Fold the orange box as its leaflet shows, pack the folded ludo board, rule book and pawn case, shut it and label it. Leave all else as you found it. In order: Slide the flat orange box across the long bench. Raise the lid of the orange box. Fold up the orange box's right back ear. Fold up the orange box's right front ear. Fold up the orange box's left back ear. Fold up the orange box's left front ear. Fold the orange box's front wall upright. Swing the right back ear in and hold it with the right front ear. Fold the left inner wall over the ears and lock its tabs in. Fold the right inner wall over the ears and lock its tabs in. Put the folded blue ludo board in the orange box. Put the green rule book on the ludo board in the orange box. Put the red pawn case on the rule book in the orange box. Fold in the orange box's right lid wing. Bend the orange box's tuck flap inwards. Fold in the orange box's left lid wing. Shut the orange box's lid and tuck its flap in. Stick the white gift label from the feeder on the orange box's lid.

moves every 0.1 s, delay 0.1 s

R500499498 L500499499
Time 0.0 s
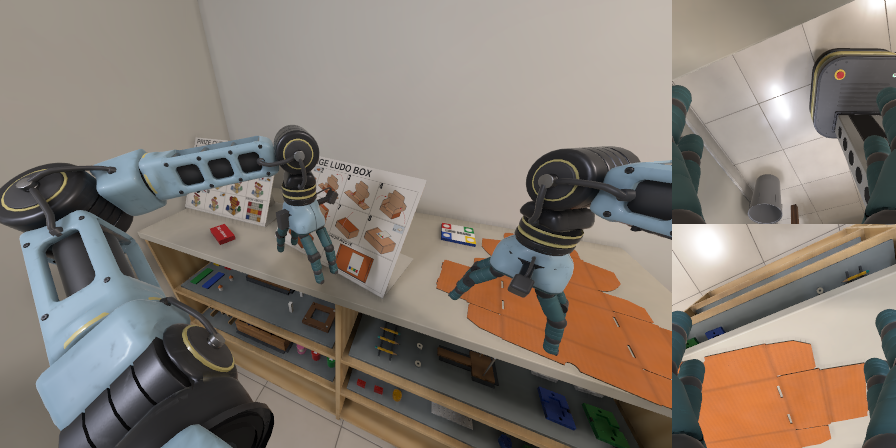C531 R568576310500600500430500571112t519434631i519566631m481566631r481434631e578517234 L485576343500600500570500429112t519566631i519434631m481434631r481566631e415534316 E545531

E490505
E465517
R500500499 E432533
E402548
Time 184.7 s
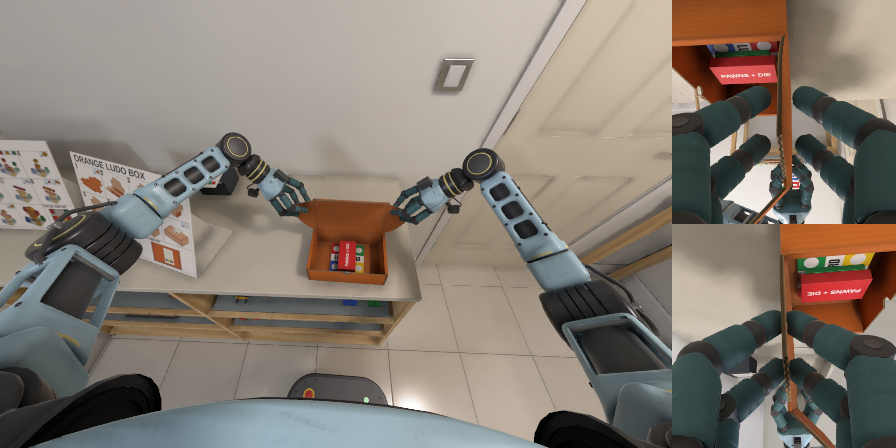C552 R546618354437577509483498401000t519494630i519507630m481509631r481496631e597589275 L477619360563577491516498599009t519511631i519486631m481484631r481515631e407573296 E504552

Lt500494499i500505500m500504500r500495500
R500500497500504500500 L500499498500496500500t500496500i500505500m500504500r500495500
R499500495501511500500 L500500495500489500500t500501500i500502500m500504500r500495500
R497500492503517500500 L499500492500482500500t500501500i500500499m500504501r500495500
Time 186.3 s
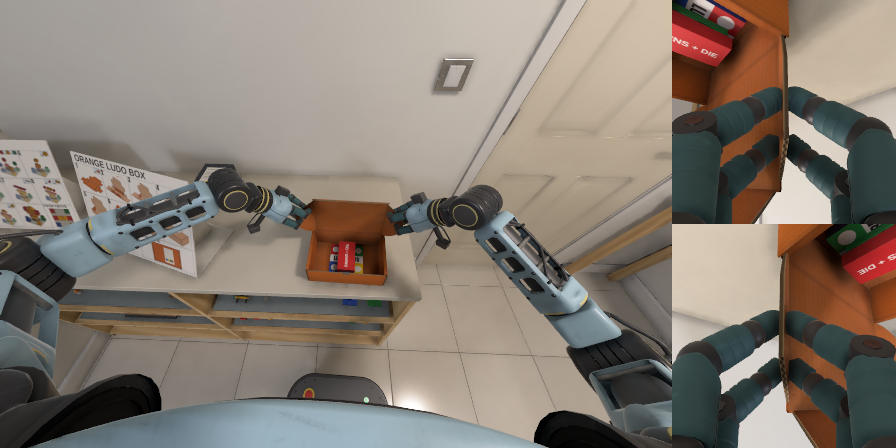C551 R542618348463576553419501441000t519494630i519506630m481508630r481495631e604597258 L478619353550576541437499578000t519506630i519494630m481492630r481505630e391571283 E504552

R491500496501522501500 L508500494500477499500
R491500496500522500500 L508500495500477500500
R491499496500521500500 L509499495500476500500
R491499497500521501500 L509499496501476500500
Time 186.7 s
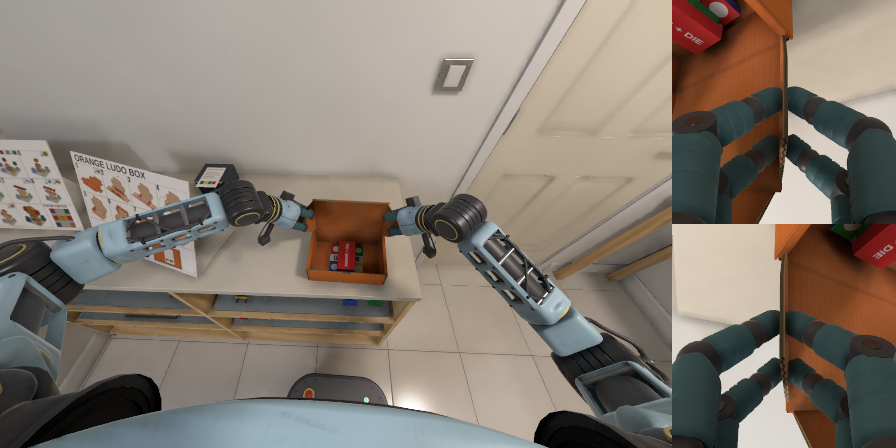C551 R540618347477576561407501464000t519494630i519506630m481508630r481495631e599602258 L480619352537576553419499558000t519506630i519494630m481492630r481505630e394575284 E504552

R491499497501521501500 L509499496501476499500
R491500497501521501500 L509499496501477499500
R491500498500522500500 L509499497500477500500
R491500497501521500500 L509500496501477500500
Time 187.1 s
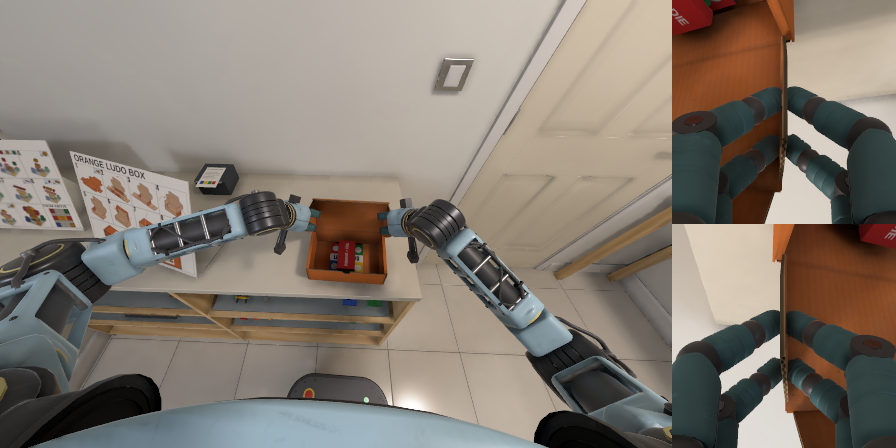C551 R538618347493575566401500489000t519494630i519506630m481508630r481495631e591606261 L482619351522576562406500533000t519506630i519493630m481492630r481505630e401580288 E504552

R491501495504520500500 L509501496502477500500
R492504491509517500500 L508502493506479499500
R494506487514511500500 L507504489510482499500
R496509483517505499500 L504506485515488498500
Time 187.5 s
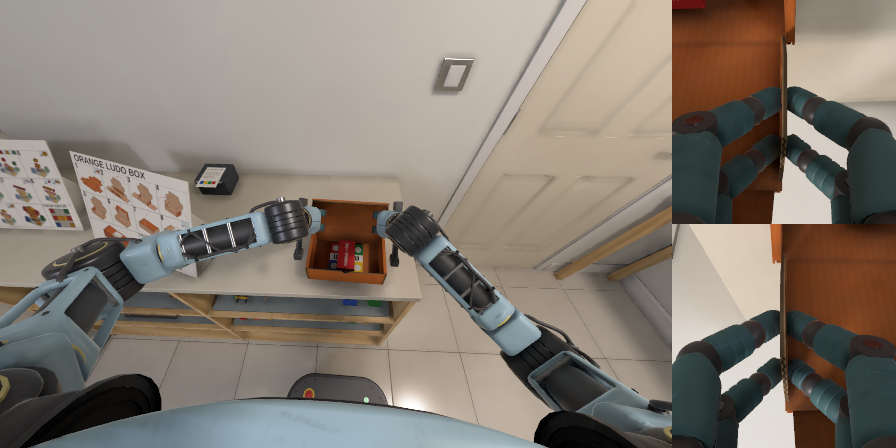C552 R536619345508571570401500512000t519494630i519506630m481508630r481495631e585609259 L485619349505573568400500508000t519506630i519493630m481492630r481505630e409585291 E504552

R498511481519500498500 L501509482519495499500
R499513481521498498500 L499511481521500499500
R499515482522496497500i500472482m500470479r500531479 L498513481522503500500e491510484
R499516483522496497500 L498515481522504500500e492510484
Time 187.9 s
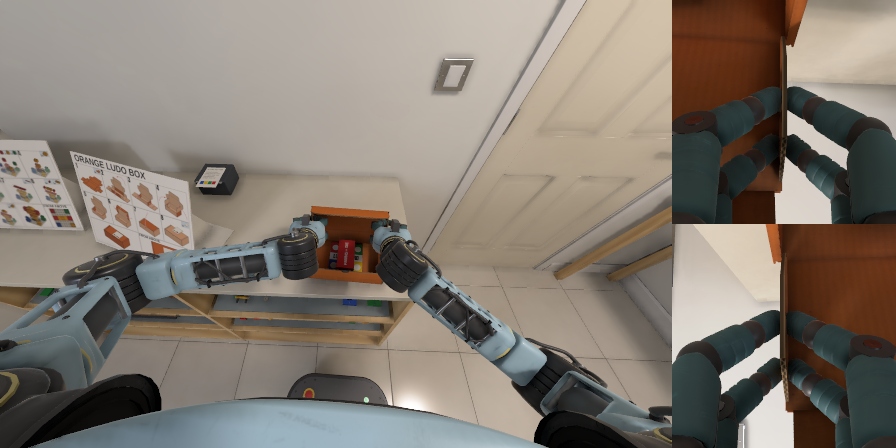C551 R535622340510553584401498513000t519494630i519506630m481508630r481495631e591610249 L485622344502556583400502501000t519506630i519493630m481492630r481505630e408590287 E504552

R500518484521496497500 L498517482523504500500e495511485
R500519485521497496500 L498518483523504500500
R501519486521496496500 L499518485523504501500
R501520487522496495500 L498519486523504502500
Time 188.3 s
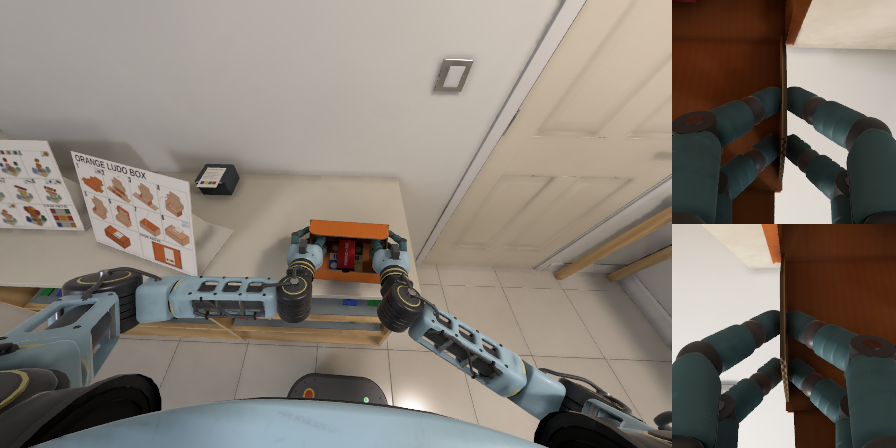C551 R535627335509530595400499509000t519494630i519506630m481508630r481495631e595610240 L484627339506532595400501506000t519506630i519493630m481492630r481505630e406594282 E504552

R501521488522496495500 L499520487523503502500
R500518490518497496500 L499517489519503501500
R499512494 L500510493512502501500t500481489i500527482
Rt499517491i500472482r500530479
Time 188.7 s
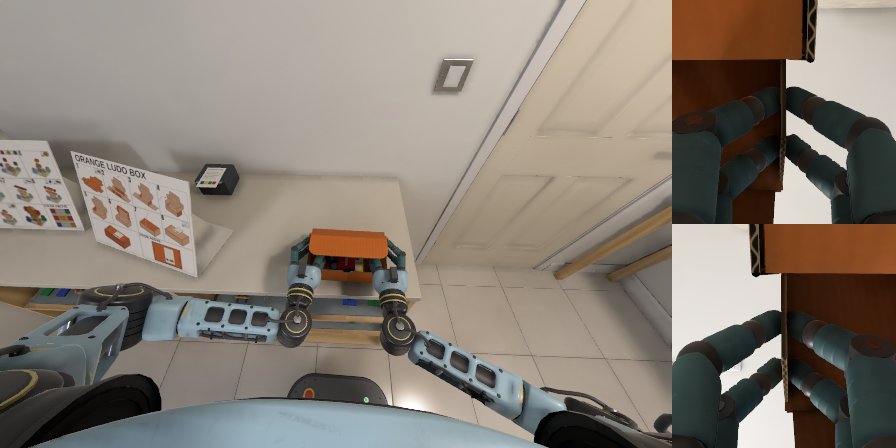C551 R535633332506507600400502505000t519494630i519507630m481507630r481495631e594611237 L483633335509508599400498509000t519505630i519493630m481492630r481505631e408599278 E504552

hold
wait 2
Rt500509496i500485492m500484491r500517491
Rt501500500i500501500m500501500r500500501
Rt500498500i500502500m500502500r500498500
